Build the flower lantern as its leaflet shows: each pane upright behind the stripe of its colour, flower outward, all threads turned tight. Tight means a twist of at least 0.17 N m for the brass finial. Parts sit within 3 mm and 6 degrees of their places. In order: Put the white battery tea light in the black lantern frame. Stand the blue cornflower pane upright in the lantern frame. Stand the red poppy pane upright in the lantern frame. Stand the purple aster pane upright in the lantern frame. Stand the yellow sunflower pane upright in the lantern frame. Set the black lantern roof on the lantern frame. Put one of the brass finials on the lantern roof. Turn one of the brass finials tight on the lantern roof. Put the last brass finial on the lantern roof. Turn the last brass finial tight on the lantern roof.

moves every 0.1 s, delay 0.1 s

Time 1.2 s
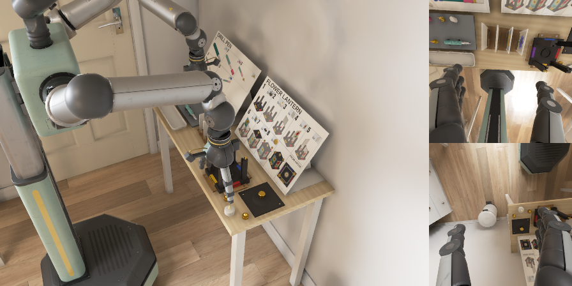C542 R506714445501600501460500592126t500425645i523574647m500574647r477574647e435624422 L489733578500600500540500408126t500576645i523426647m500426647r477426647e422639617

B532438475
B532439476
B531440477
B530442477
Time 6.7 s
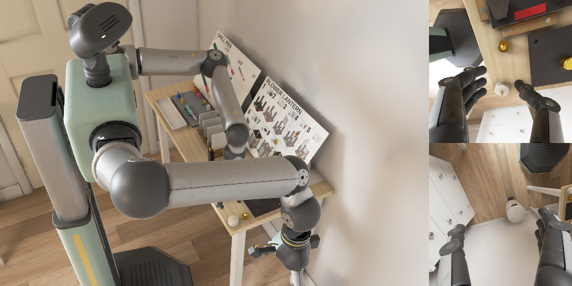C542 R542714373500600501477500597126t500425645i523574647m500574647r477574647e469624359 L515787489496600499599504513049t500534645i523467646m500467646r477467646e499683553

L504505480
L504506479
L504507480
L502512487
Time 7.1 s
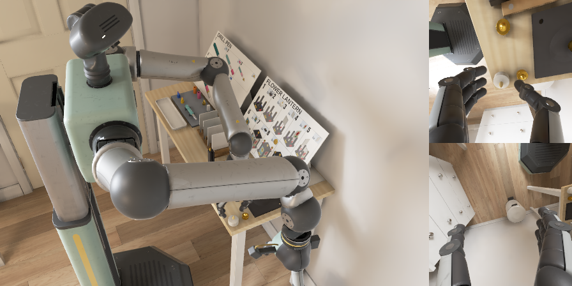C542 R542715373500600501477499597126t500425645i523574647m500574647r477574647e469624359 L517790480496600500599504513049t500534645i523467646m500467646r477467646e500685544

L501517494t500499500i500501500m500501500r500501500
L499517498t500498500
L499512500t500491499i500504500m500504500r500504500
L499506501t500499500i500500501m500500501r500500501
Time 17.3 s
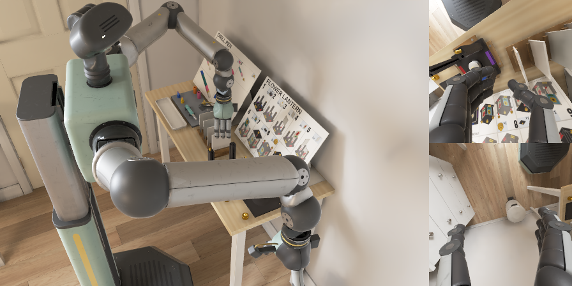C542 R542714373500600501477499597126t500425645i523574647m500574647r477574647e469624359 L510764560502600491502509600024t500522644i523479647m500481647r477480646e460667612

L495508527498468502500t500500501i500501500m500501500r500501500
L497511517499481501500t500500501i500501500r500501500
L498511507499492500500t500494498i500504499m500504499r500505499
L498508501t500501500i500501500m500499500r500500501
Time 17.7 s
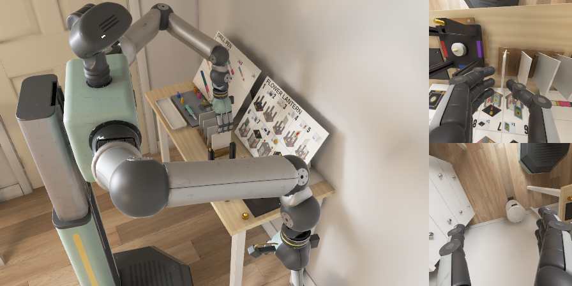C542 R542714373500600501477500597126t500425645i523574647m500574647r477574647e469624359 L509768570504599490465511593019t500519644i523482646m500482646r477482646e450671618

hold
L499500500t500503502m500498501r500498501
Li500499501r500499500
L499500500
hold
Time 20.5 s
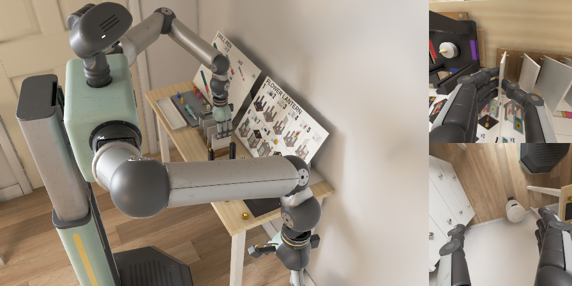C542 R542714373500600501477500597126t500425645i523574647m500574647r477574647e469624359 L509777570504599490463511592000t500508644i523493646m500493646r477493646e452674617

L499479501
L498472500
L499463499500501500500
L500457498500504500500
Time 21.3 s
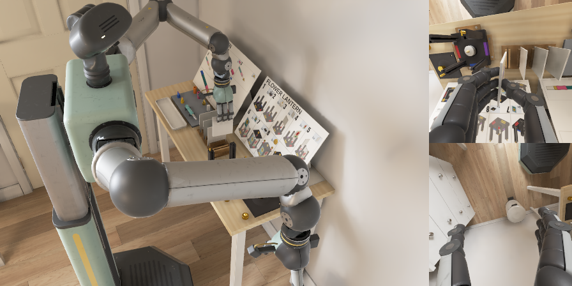C542 R542714373500600501477500597126t500425645i523574647m500574647r477574647e469624359 L510751567503599490479510597000t500508644i523493646m500493646r477493646e452659615

L517488466501546501500e538479469
L518491465500548501500
L517493466499547501500
L516493467498546501500
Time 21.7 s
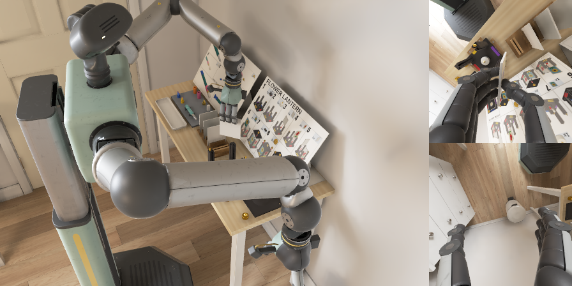C542 R542715373500600501477500597126t500425645i523574647m500574647r477574647e469624359 L518744552496600493544508590000t500508644i523493646m500493646r477493646e467649603

L514495471498540500500e526489467
L511498478498532500500
L506503488499519500500
L501508496499508500500
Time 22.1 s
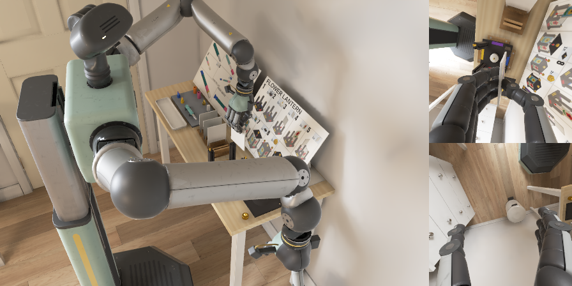C542 R542715373500600501477499597126t500425645i523574647m500574647r477574647e469624359 L523742541491599495583510554000t500508644i523493646m500493646r477493646e478644589

L499507500
L499503501
hold
hold
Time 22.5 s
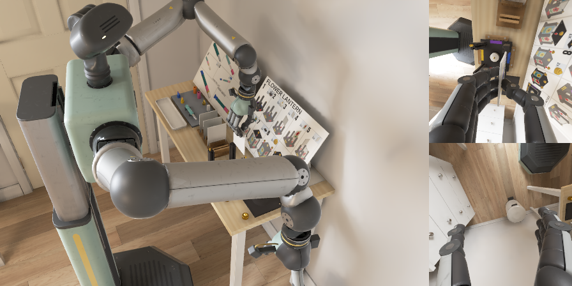C542 R542714373500600501477500597126t500425645i523574647m500574647r477574647e469624359 L525745538490599495590511543000t500508644i523493646m500493646r477493646e479646588

hold
hold
hold
L499503501499501500500
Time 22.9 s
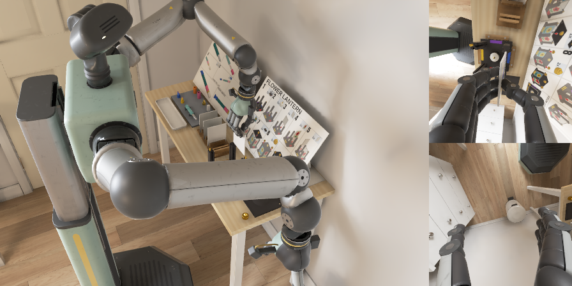C542 R542715373500600501477499597126t500425645i523574647m500574647r477574647e469624359 L525745538490599495589511543000t500508644i523493646m500493646r477493646e479646588

L499506500499501501500
hold
L499501500
hold
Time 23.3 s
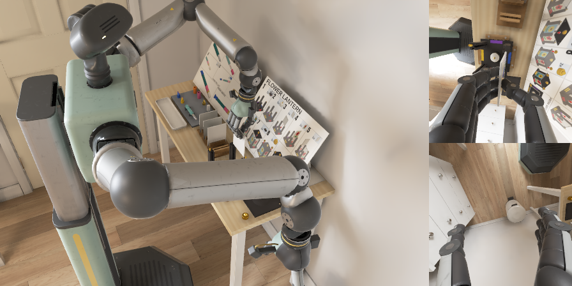C542 R542715373500600501477499597126t500425645i523574647m500574647r477574647e469624359 L525747538489599494590513542000t500508644i523493646m500493646r477493646e480647587

hold
L498499501
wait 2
L499500501
L498502500
L498506500
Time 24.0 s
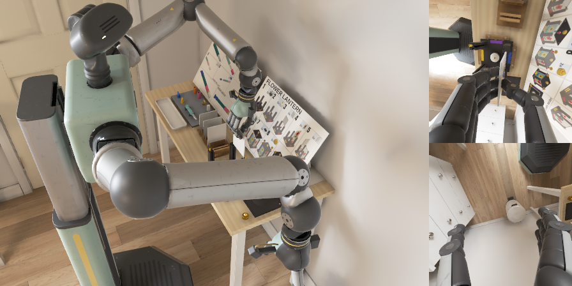C542 R542715373500600501477499597126t500425645i523574647m500574647r477574647e469624359 L525747538489599494590513542000t500508644i523493646m500493646r477493646e480647587

L498507500
L499505501
hold
hold
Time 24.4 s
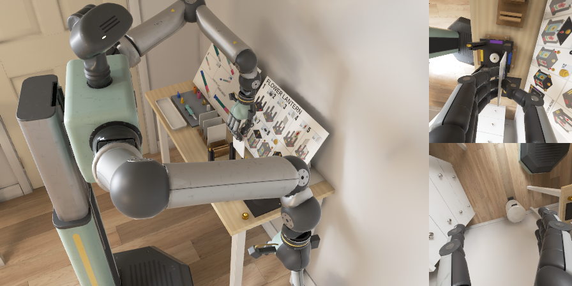C542 R542715373500600501477499597126t500425645i523574647m500574647r477574647e469624359 L525749538489599494590513542000t500508644i523493646m500493646r477493646e481649587

hold
L498505501
L498512501
L499523501
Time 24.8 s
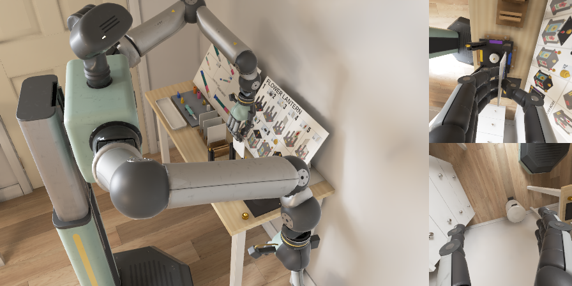C542 R542715373500600501477499597126t500425645i523574647m500574647r477574647e469624359 L524751538489599494590513542000t500508644i523493646m500493646r477493646e481649587

L499533500
L499538500
L498536501e509519494
L498529500e507515495
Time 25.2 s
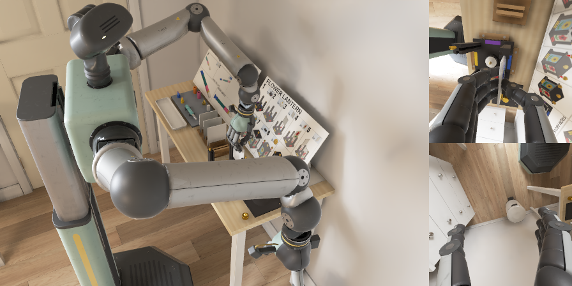C542 R542715373500600501477499597126t500425645i523574647m500574647r477574647e469624359 L525766538488599494590513542000t500508644i523493646m500493646r477493646e484657587

L499519500t500479489i500511495m500512494r500512495
L498512500t500493497i500504499m500504499r500504499
L498507500t500501500i500499500m500499500r500499500
hold
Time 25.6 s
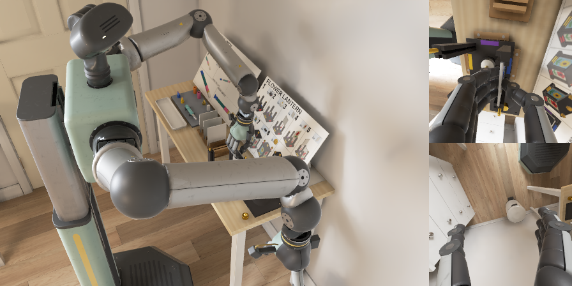C542 R542715373500600501477499597126t500425645i523574647m500574647r477574647e469624359 L525774538489599494590513542000t500509645i523492646m500493647r477493647e486662585

Lt500500499
L499498501t500500499i500499500m500499500r500499500
Lt500502500i500497500m500497500r500497500
Lt500506500i500493500m500493500r500493500
Lt500510500i500492500m500491500r500492500
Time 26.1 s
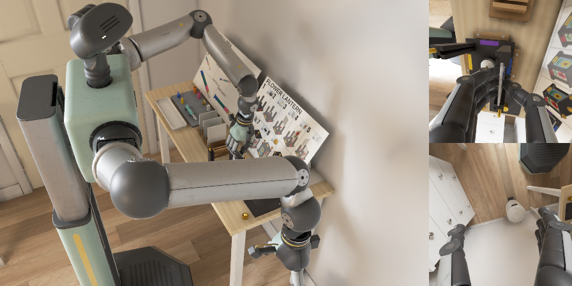C542 R542715373500600501477499597126t500425645i523574647m500574647r477574647e469624359 L525774538489599494590513542003t500512645i523490646m500491647r477491647e486663585

Lt500507500m500493500r500493500
Li500496500
hold
L498498501
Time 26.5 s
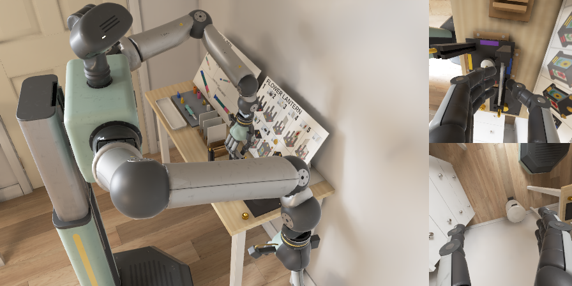C542 R542715373500600501477499597126t500425645i523574647m500574647r477574647e469624359 L525774538489599494590513542019t500519645i523483646m500483647r477483647e486663585

L498493501
L499485501
L498476503500498500500
L494472510500494500500
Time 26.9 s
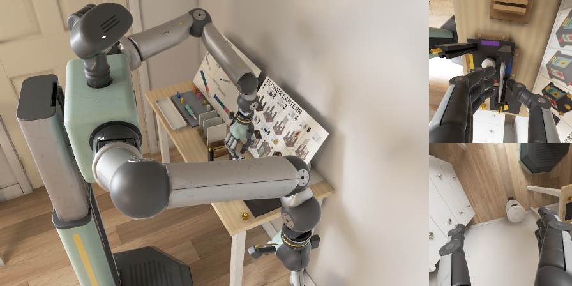C542 R542715373500600501477499597126t500425645i523574647m500574647r477574647e469624359 L524771538489599494590512542020t500520645i523482646m500482647r477482647e485661586

L486482527501484500500
L480495542502474499500
L476501552502468499500e462505541
L475503554501466499500e458506539
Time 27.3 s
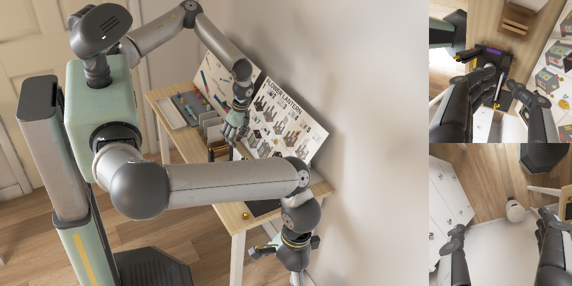C542 R542715373500600501477499597126t500425645i523574647m500574647r477574647e469624359 L520764548491599494578511562020t500520645i523482646m500482647r477482647e476658597

L474503554501465499500e455508536
L475503552501466500500e455509531
L475503553500466500500e451508528
L474504554500465500500
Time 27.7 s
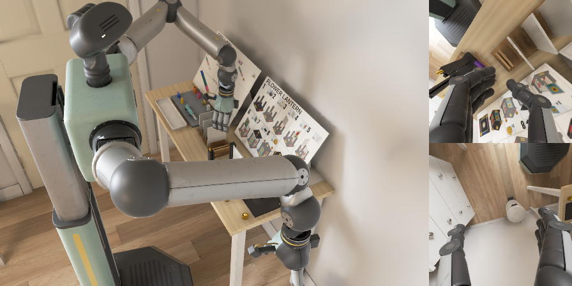C542 R542714373500600501477499597126t500425645i523574647m500574647r477574647e469624359 L511765568496600492543509590020t500520645i523482646m500482647r477482647e456661613

L475504552500466500500
L476503551499467500500
L479502545499471500500
L483503535500477500500
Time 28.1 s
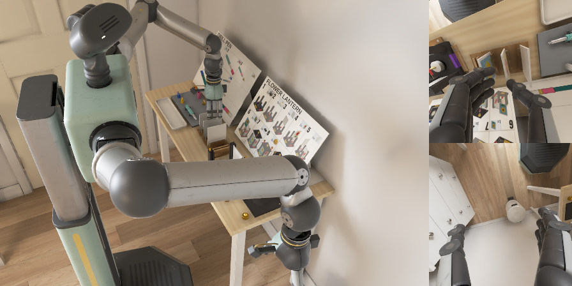C542 R542714373500600501477499597126t500425645i523574647m500574647r477574647e469624359 L499767594501599490487511599020t500520645i523482646m500482647r477482647e434666623

L490505520500487500500
L495507510500494500500
L499505503500498500500
L499503500
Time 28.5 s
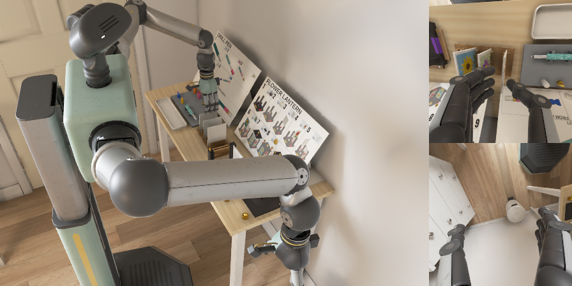C542 R542714373500600501477500597126t500425645i523574647m500574647r477574647e469624359 L495769605504599489464511593020t500520645i523482646m500482647r477482647e425669625

hold
hold
hold
L499499500
hold
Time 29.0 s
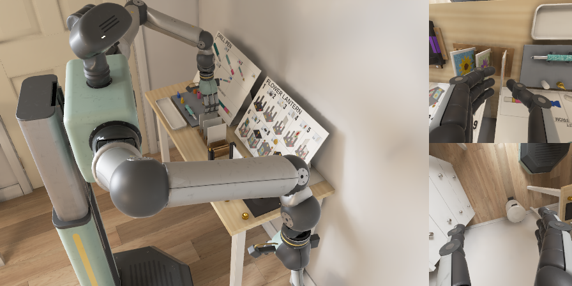C542 R542714373500600501477500597126t500425645i523574647m500574647r477574647e469624359 L495770605504599489464511593020t500520645i523482646m500482647r477482647e425670625

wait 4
L499499499
hold
hold
L499501500
L499507500500499500500
L498513499t500499500i500501500m500502500r500502500
L498516499t500498500r500501500
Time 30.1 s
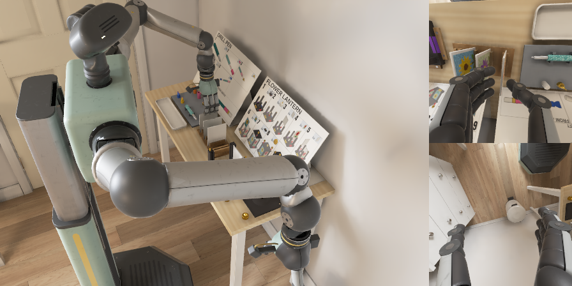C542 R542714373500600501477500597126t500425645i523574647m500574647r477574647e469624359 L495771605504599489463511592020t500520645i523482646m500482647r477482647e426670625

L499515500t500492498i500504499m500505499r500504499
L499508500t500498500i500502500m500501500r500501500
Lt500495498i500503499m500503499r500503499
Lt500502501i500500501m500499500r500500501
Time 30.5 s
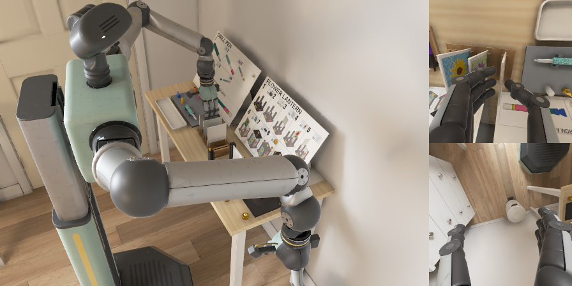C542 R542714373500600501477500597126t500425645i523574647m500574647r477574647e469624359 L495777605504599489463511592013t500516644i523485646m500485646r477485646e427672625

Lt500500501m500501500r500501500
Lt500498501i500503500m500504500r500504500
L500500500i500505500r500505500
Lt500496500i500505500m500504500
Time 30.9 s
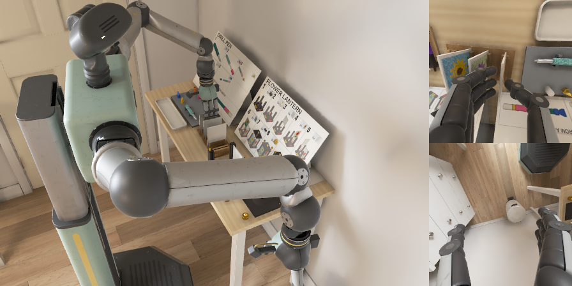C542 R542714373500600501477500597126t500425645i523574647m500574647r477574647e469624359 L494777605504599489463511592012t500516645i523485647m500486646r477486646e427672625

Lt500496500i500505500m500504500r500504500
Lt500496500i500505500m500504500r500505500
Lt500496500i500505500m500504500r500505500
Lt500500501i500505500m500504500r500505500
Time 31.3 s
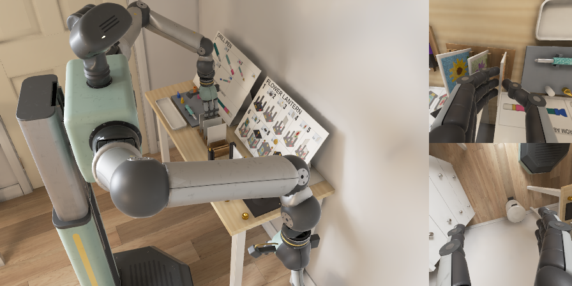C542 R542714373500600501477500597126t500425645i523574647m500574647r477574647e469624359 L495777605504599489463511592004t500512645i523490647m500491646r477490647e427672625

Lt500495498i500502499m500502499r500502499
Lt500483491i500507496m500507496r500507496
Lt500473484i500512493m500512494r500512493
Lt500472482i500514492m500514493r500514492
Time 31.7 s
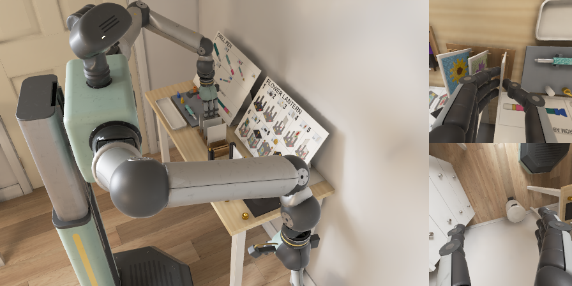C542 R542714373500600501477500597126t500425645i523574647m500574647r477574647e469624359 L495777605504599489463511592000t500511645i523493647m500493646r477493647e427672625

Li500515493r500515493
Lt500474484
hold
hold
L499493500
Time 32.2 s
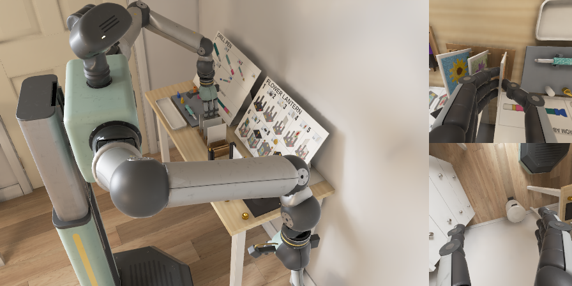C542 R542714373500600501477500597126t500425645i523574647m500574647r477574647e469624359 L495777605504599489463511592000t500509644i523493646m500493646r477493646e427672625

L499485500
L499476499
L499470499501500500500
L499462498501501500500
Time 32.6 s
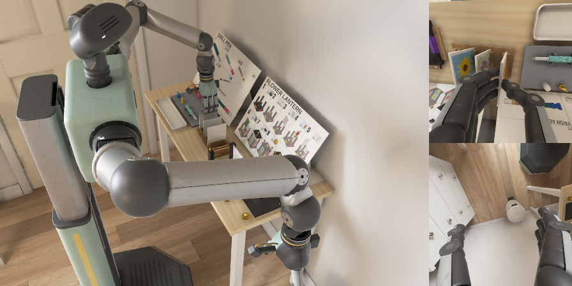C542 R542714373500600501477500597126t500425645i523574647m500574647r477574647e469624359 L495772605504599489463511592000t500509644i523493646m500493646r477493646e425671625

L501454496501504500500
L503454487501514500500
L506459477502524499500
L510472465504536498500e525480494
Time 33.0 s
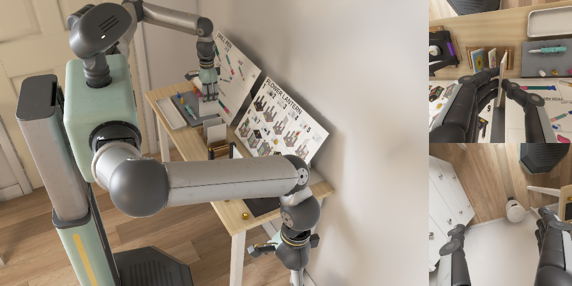C542 R542714373500600501477500597126t500425645i523574647m500574647r477574647e469624359 L496752601504599491477510597000t500509644i523493646m500493646r477493646e423667625

L513485457504544498500e535475490
L513493454504549499500e541474486
L513495454504549499500e542480484
L513496454504549499500e543482481
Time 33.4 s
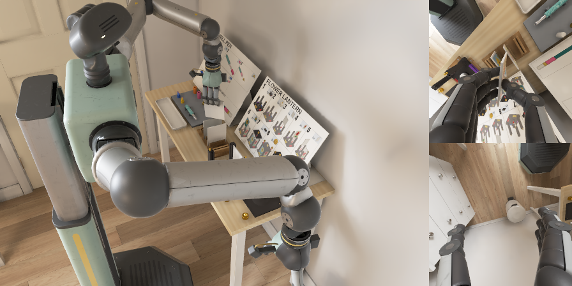C542 R542715373500600501477500597126t500425645i523574647m500574647r477574647e469624359 L501746583501600496541503591000t500509644i523493646m500493646r477493646e436657621

L513496453503550500500e545483477
L513496454503549501500e545483473
L512496455502548501500e543485470
L513496455502549502500e541486468
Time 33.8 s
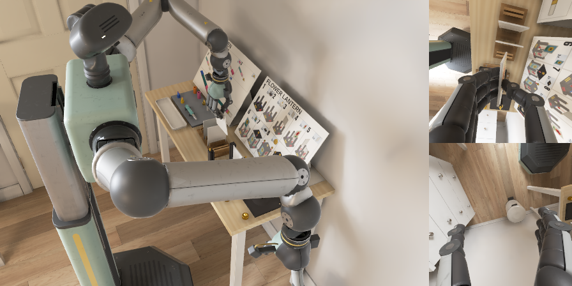C542 R542714373500600500477500597126t500425645i523574647m500574647r477574647e469624359 L507744563499600501592500539000t500509644i523493646m500493646r477493646e455649611

L513496455502549502500e540487463
L513496454502550503500e539487459
L513496454501549503500e536488456
L513496455501548504500e532489455
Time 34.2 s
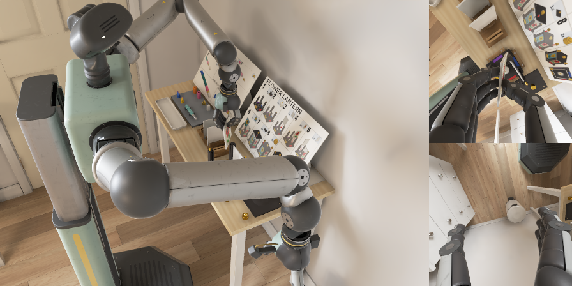C542 R542715373500600501477500597126t500425645i523574647m500574647r477574647e469624359 L512743545498600505597504475000t500509644i523493646m500493646r477493646e472643595

L512496457501547504500e528490453
L510498462500542504500e522492457
L508500470500533504500e517496465
L504505483500520502500
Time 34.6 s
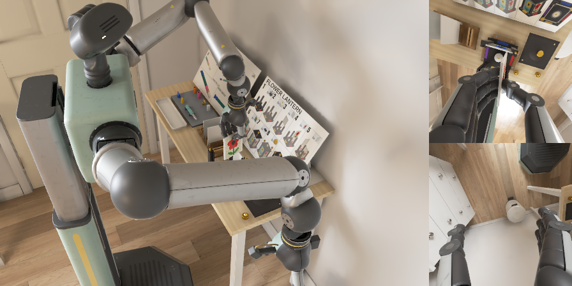C542 R542715373500600501477499597126t500425645i523574647m500574647r477574647e469624359 L518742525495599510554511417000t500509644i523493646m500493646r477493646e483638576

L501508495
L499507501499502500500
L499503501
hold
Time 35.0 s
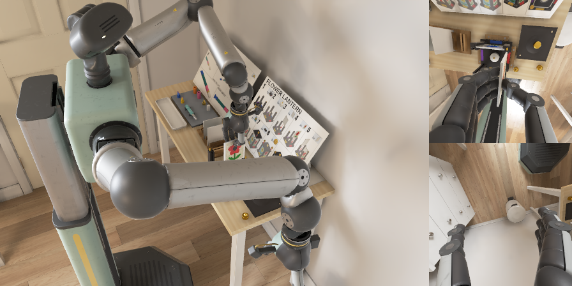C542 R542714373500600501477500597126t500425645i523574647m500574647r477574647e469624359 L519745522495599510543511410000t500509644i523493646m500493646r477493646e487640570

hold
hold
L498500501
hold
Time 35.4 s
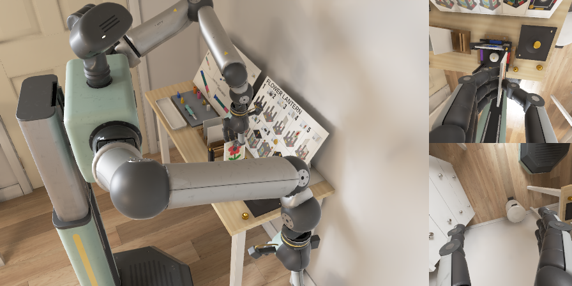C542 R542715373500600501477499597126t500425645i523574647m500574647r477574647e469624359 L519745522495599510543511411000t500509644i523493646m500493646r477493646e487640570

hold
hold
hold
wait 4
L498501501502500501500t500475485m500515493r500515492
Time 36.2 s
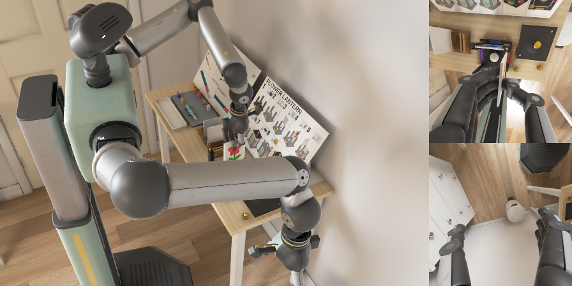C542 R542715373500600501477499597126t500425645i523574647m500574647r477574647e469624359 L519745522495599510543511411000t500509644i523493646m500493646r477493646e487640570

L498503501504500501500
L498503500
L499501500501500500500
hold
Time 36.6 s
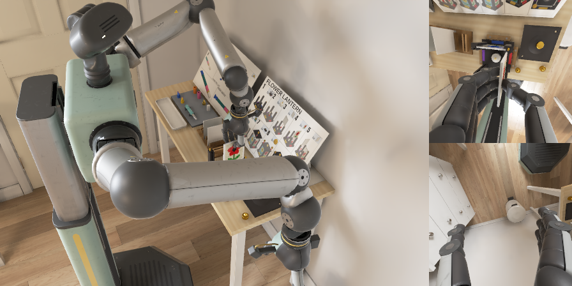C542 R542715373500600501477500597126t500425645i523574647m500574647r477574647e469624359 L519746522494599513543515411000t500509644i523493646m500493646r477494646e488640568

hold
hold
hold
hold
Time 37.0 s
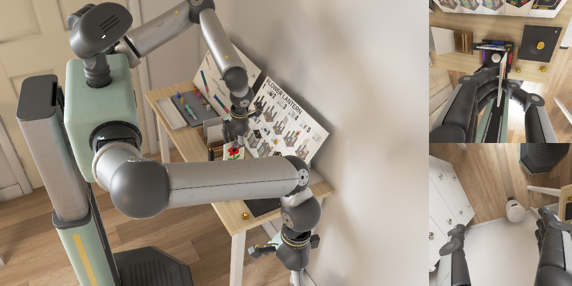C542 R542714373500600501477500597126t500425645i523574647m500574647r477574647e469624359 L519747522494599514543515411000t500509644i523493646m500493646r477494646e488640567

L498501501
L498503501
L498506501
L499507501
L499505501
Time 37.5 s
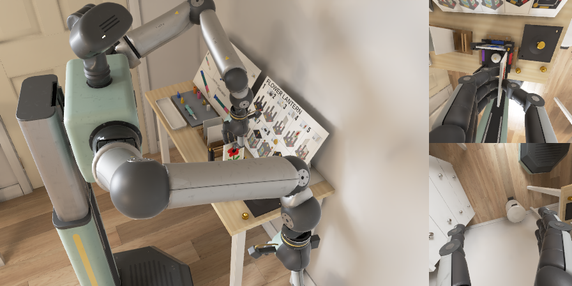C542 R542715373500600501477499597126t500425645i523574647m500574647r477574647e469624359 L519748522494599514543515411000t500509644i523493646m500493646r477494646e489641567

hold
hold
hold
L499504500
L499512500
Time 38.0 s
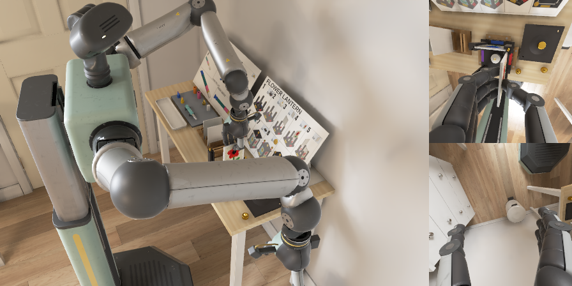C542 R542715373500600501477499597126t500425645i523574647m500574647r477574647e469624359 L519750522494599514543515411000t500509644i523493646m500493646r477494646e489642567

L498524501
L499533501
L499537500i500516492r500515493
L498537501
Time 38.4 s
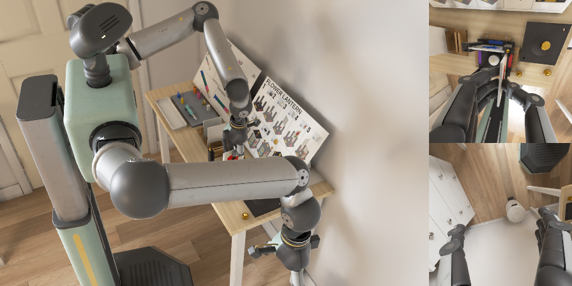C542 R542715373500600501477499597126t500425645i523574647m500574647r477574647e469624359 L519757522494599514543515411000t500509644i523493646m500493646r477493646e492648566

L498529501
L499519501t500481490i500512494m500511495r500511495
L499511500t500493497i500504498m500504498r500504498
L498507500500500500500t500501500i500499500m500499500r500500499
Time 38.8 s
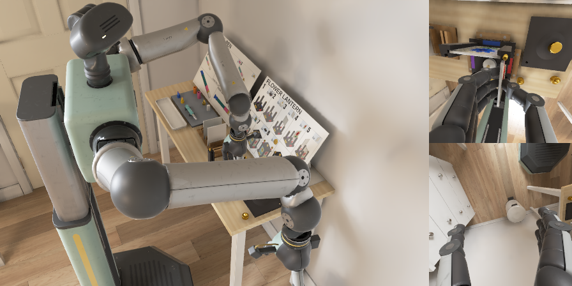C542 R542715373500600501477499597126t500425645i523574647m500574647r477574647e469624359 L519772522494599514543515411000t500509644i523493646m500493646r477493646e495657565

Lr500499500
L499499501i500499500m500499500
Lt500500499i500499500r500499500
Lt500502500i500497500m500497500r500497500
Lt500508500i500492500m500493500r500492500
